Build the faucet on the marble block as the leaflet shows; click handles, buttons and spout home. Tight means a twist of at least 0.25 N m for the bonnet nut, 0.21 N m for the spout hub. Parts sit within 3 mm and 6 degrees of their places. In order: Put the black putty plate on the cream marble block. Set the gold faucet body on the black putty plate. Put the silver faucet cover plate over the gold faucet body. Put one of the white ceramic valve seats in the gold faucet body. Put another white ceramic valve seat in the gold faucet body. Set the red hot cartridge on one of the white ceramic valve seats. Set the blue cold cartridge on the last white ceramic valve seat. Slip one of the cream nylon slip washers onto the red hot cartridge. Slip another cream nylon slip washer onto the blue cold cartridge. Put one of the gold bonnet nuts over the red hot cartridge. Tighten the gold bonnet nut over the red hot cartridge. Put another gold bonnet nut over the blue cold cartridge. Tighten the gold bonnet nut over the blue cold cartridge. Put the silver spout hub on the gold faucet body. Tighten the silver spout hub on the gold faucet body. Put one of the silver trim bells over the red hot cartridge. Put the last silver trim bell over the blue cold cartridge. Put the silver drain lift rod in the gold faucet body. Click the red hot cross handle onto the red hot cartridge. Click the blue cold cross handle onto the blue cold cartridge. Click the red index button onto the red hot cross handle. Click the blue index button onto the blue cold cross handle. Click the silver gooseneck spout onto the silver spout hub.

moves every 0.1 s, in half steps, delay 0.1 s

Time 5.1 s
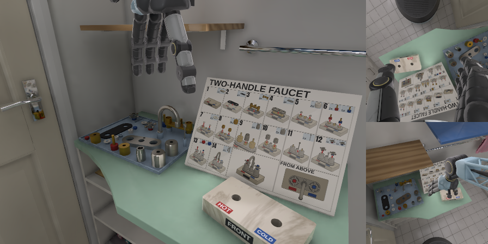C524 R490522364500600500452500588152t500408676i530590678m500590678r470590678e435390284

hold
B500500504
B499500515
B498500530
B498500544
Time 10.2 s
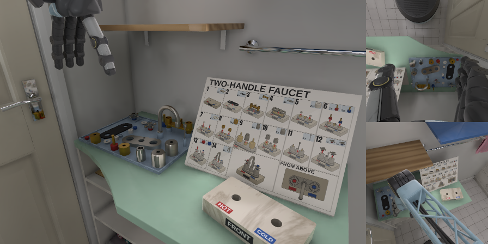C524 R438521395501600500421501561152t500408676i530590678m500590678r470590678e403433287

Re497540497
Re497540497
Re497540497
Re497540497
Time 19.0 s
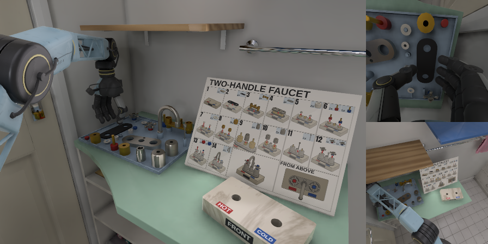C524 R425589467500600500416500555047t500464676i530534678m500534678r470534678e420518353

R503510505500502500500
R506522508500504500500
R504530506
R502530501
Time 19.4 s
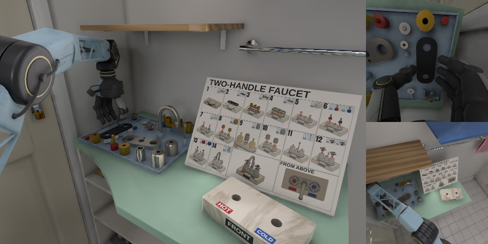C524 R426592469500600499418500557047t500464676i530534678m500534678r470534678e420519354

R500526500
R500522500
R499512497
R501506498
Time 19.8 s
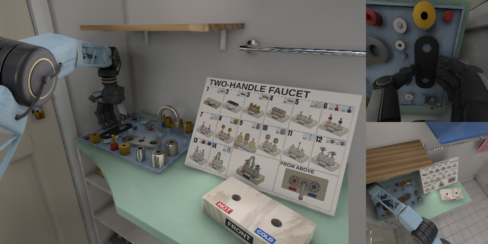C524 R426597469500600499417500557047t500464676i530534678m500534678r470534678e421519354

R500504500
hold
hold
R500498500
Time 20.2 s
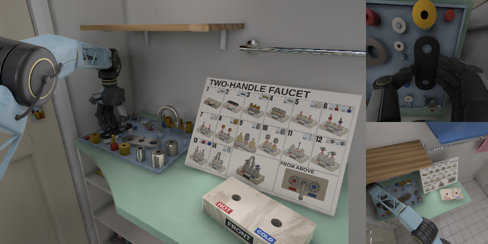C524 R426598469500600500417500556047t500464676i530534678m500534678r470534678e421519354

hold
hold
hold
R498498499
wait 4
R500502500
R500504500
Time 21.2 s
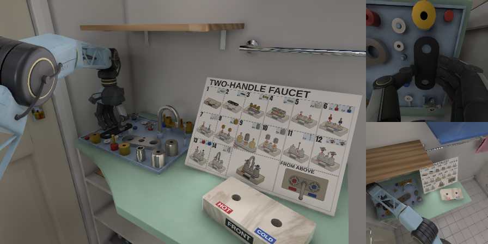C524 R425598469500600500417500556047t500464676i530534678m500534678r470534678e421519354

hold
R500502500t500503500i500497500m500497500r500497500
Rt500504500i500495500m500495500r500495500
hold
Rt500504500i500496500m500495500r500495500
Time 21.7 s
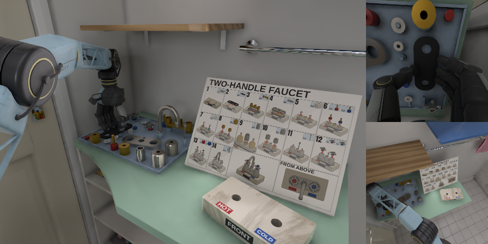C524 R425598469500600500417500556043t500466676i530531678m500531678r470532678e421519354

Rt500504500i500496500m500495500r500495500
Rt500504500i500496500r500495500
Rt500499500i500496500m500495500r500495500
Ri500501500m500500501r500495500
Ri500501500m500501500r500495500
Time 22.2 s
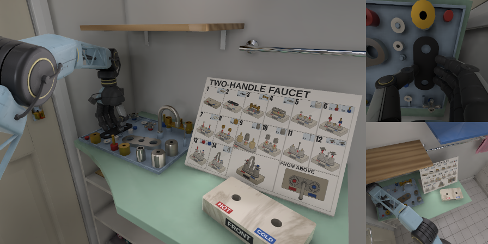C524 R425598469500600500417500556037t500467676i530527678m500527678r470527678e421519354

R503502497t500503499i500498499m500498499r500498499
Rt500511497i500494498m500494498r500494498
Rt500518495i500490498m500490498r500491497
Rt500520494i500489497m500489497r500489497
hold
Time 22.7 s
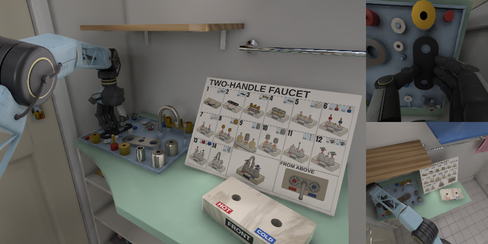C524 R425598469500600500417500556036t500467676i530527678m500527678r470527678e421519354

hold
R505488497500502500500
R510472495500504500500
R520464485501512498500
R532470475503520497500
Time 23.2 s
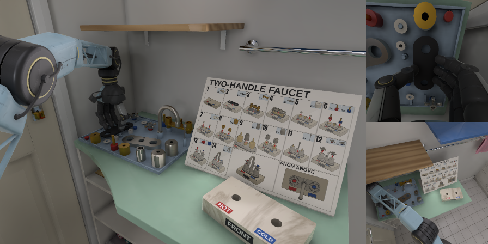C524 R427594468500600500419500558036t500467676i530527678m500527678r470527678e421518352

R549474461505526497500
R560476453505532497500
R563480443504534499500
R563484439506534500500
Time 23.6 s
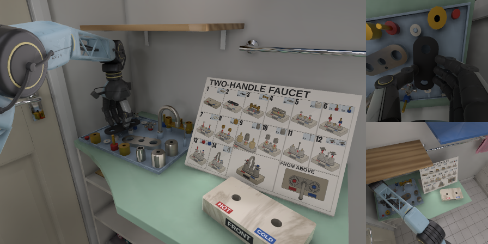C524 R438589459502600503433499574036t500467676i530527678m500527678r470527678e422509341

R561486436506534500500
R554488438504530499500
R548490444503526499500
R542490451502522501500
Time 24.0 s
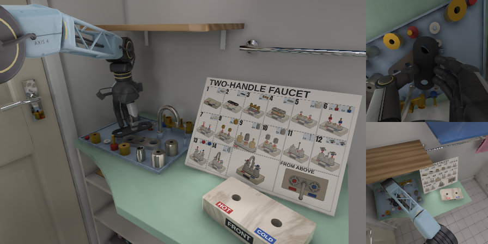C524 R450587446504600507453495588036t500467676i530527678m500527678r470527678e422502329

R539492454500520500500
R539492452500518500500
R542490442501522503500
R553488431501526503500
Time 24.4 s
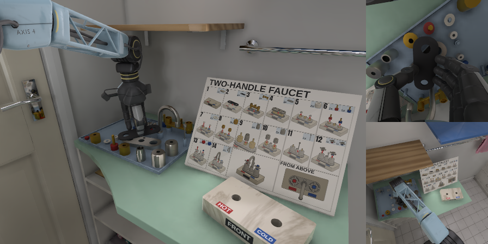C524 R458585437504600508465494593036t500467676i530527678m500527678r470527678e421499323

R559486423501528503500
R563488420501530503500
R567488419499530502500
R566488421499530504500
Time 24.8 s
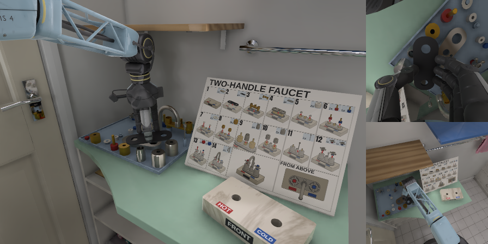C524 R472583418504600509488492599036t500467676i530527678m500527678r470527678e420493310

R568490422499530504500
R571490420499528504500
R570494422497528503500
R572496423497528503500
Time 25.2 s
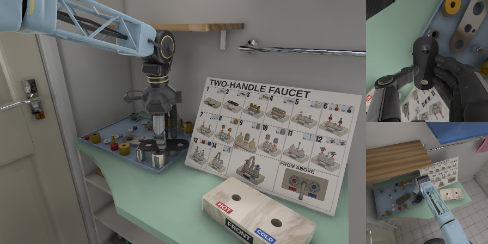C524 R487581401503600508510492599036t500467676i530527678m500527678r470527678e420491303

R572496423497530503500
R571496425497530503500
R571498425497528501500
R574500423497528501500
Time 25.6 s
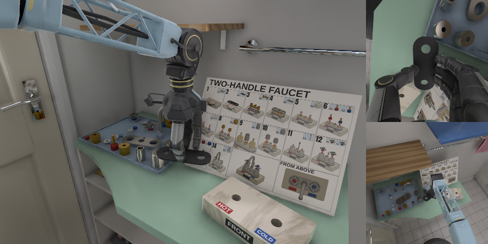C524 R500580387502600506530494595036t500467676i530527678m500527678r470527678e422491300

R573500425497530503500
R573502425497530503500
R573504425497528501500
R573506425496528501500
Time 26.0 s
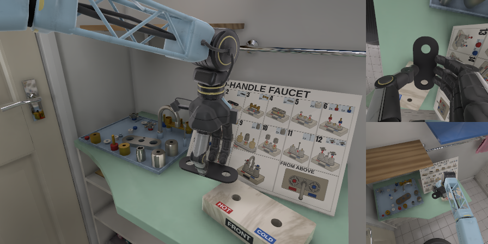C524 R518580368500600504553497585036t500467676i530527678m500527678r470527678e428492298

R570508429496528501500
R566506434497526501500
R558508441497522501500
R547512453498518499500
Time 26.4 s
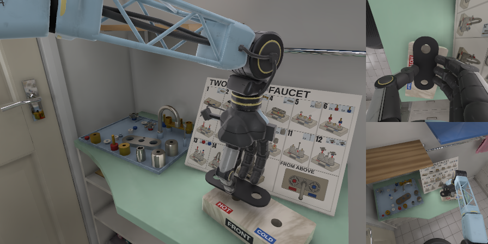C524 R533582353499600502569499573036t500467676i530527678m500527678r470527678e435494298

R532514466498514499500
R520516479498508499500
R511512491498504499500
hold
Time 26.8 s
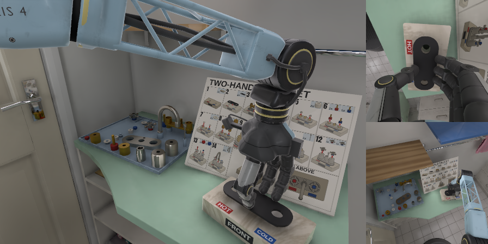C524 R540585347499600501575500567036t500467676i530527678m500527678r470527678e438496298

hold
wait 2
R498500499
R497502501
R497506501500498500500
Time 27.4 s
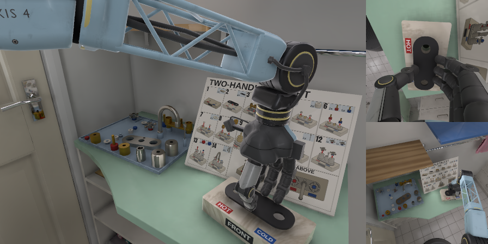C524 R540585346500600500575500566036t500467676i530527678m500527678r470527678e438496298

R499510502
R500510500
R500510500
R500510500
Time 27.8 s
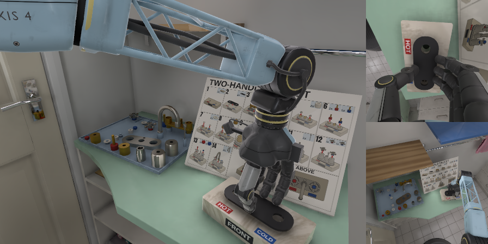C524 R540587347500600500574500567036t500467676i530527678m500527678r470527678e438496299

R500510500
R500510500
hold
hold
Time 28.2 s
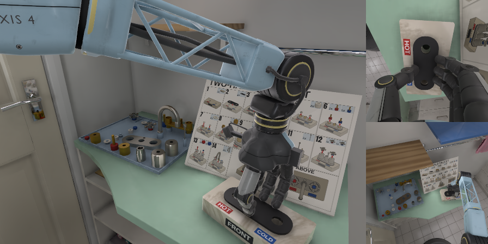C524 R540589347500600500574500567036t500467676i530527678m500527678r470527678e438496299

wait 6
Rt500519494i500490497m500490497r500490497
Rt500512496i500495498m500495498r500495498
R497500501t500502499i500503499m500503499r500503499
Rt500496500i500507500m500507500r500507500
R500500500i500507500m500508500r500508500
Rt500495501i500505501m500505501r500505501
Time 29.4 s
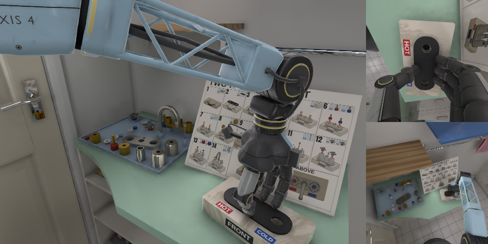C524 R540589347500600500574500567041t500467675i530531677m500531678r470531678e438496299

Rm500502500r500502500
hold
R500496500
R500488500
R500482500
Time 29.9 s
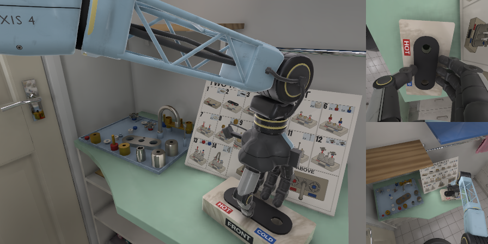C524 R540589347499600500574500567048t500464676i530535678m500534678r470534678e438496299

R500488500
hold
hold
hold
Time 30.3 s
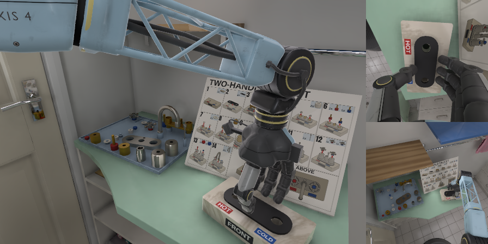C524 R540587347500600500574500567048t500463676i530535678m500534678r470534678e438496299

hold
Rt500495502i500507502m500505502r500508502
Rt500480505i500532503m500520504r500534503
Rt500464505i500565494m500537504r500556498
Rt500453499i500574481m500541500r500575479
Ri500554477m500536495r500550481
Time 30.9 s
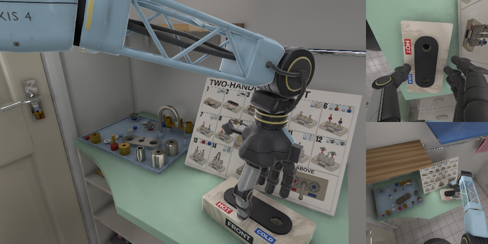C524 R540587347500600500574500567114t500432682i530596676m500569683r470591677e438496299

Rr500526486
Rt500486495i500511491m500511497r500511493
Rt500492497i500509492m500504499r500507495
Rt500496498i500507494m500499500r500506495
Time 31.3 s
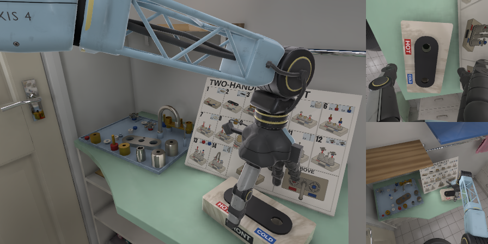C524 R540587347500600500574500567152t500409676i530621660m500591678r470622660e438496299

R494492506501500498500t500503499m500494500r500503497
R483480513501502496500t500507500m500491500
R468472527499504491500t500509500m500490500
R455472540497506489500t500510500m500490500
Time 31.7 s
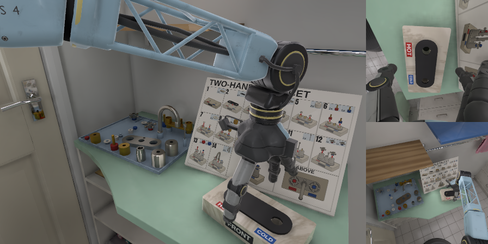C524 R536583350503600500575498566143t500415676i530625657m500581678r470621660e433494298

R440474554498506487500t500510500m500490500
R430476559497508482500t500508500m500490500
R425476566498508480500t500507500m500490500
R425478568497506482500t500506500m500489500
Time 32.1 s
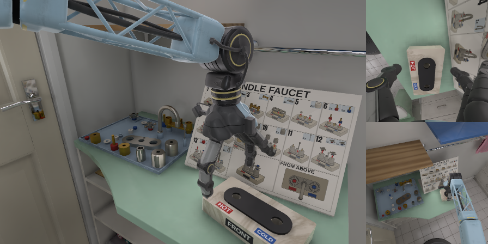C524 R522578362515599498578489561120t500425677i530625657m500568678r470621660e421490296

R427480568497506482500t500507500m500489500
R426482570497508482500t500508499m500489500
R426482570499508483500t500508499m500489500
R428484571499508483500t500508499m500489500
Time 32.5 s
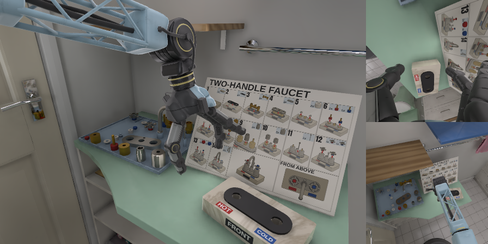C524 R508574375527596496580480557100t500433676i530625657m500556678r470621660e414488295

R428484571499508483500t500509500m500488500
R429486573497506482500t500509500m500488500
R434488573497506482500t500510500m500488500
R437490574499508483500t500510500m500489500
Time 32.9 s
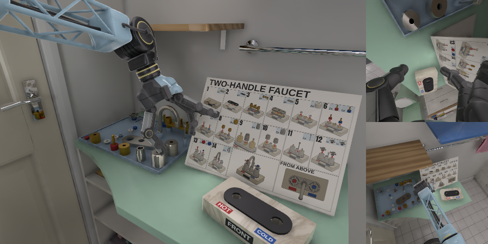C524 R492571393541591493579469552074t500443676i530625657m500540678r470621660e408488299

R439492575499508483500t500509500m500489500
R441494577499506485500t500510500m500494500
R442494580499506485500t500511500m500494500
R443496582499508485500t500512500
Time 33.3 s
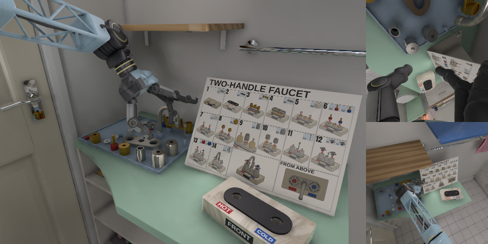C524 R480569407550586490578460548055t500453676i530625657m500531678r470621660e407490306

R446500587499508485500t500512500
R451500589501508485500t500512500
R457504591501510485500t500503499i500499500m500494498r500503497
R463506593500510487500t500501500i500500499m500499500
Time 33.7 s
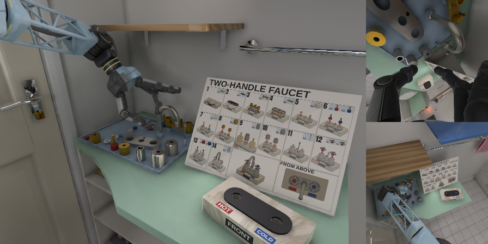C524 R469568426558580486576452543038t500466676i530625657m500528678r470621660e406495322

R473512592499510489500t500502500i500501499m500501500
R487514590501510492500t500504499i500501500m500497499e510562596
R503518585501510498500t500510497i500496503m500485495r500501499e522568592
R521522577501512503500t500501500i500499501m500501500r500504496e525572589
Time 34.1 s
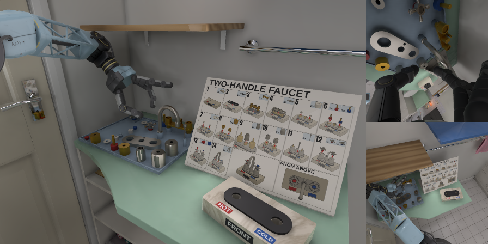C524 R464571448562576481577447535028t500470675i530624658m500521676r470620661e407511348

R537526565502514507500t500500501i500502498m500506502e532576580
R551530555504514512500i500505496
R568530537507514517500i500504496
R575528523508514522500i500502498
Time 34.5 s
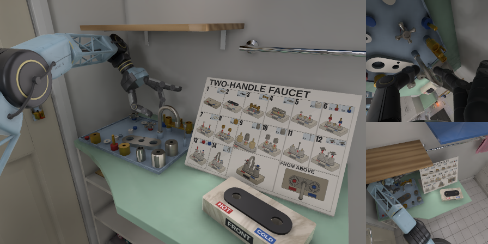C524 R474576460552582476585453525034t500470676i530624658m500527678r470620661e416527364

R573524508509512524500
R566520497510512527500
R553512492513510525500
R544512494513510525500
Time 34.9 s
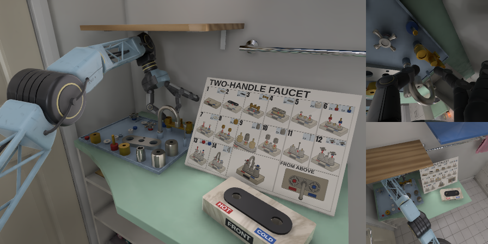C524 R487581461533592479594469514034t500470676i530625657m500527678r470620661e429537367

R532510494513508523500
R522508497513506519500
R511502497509506516500
R506502500508504513500
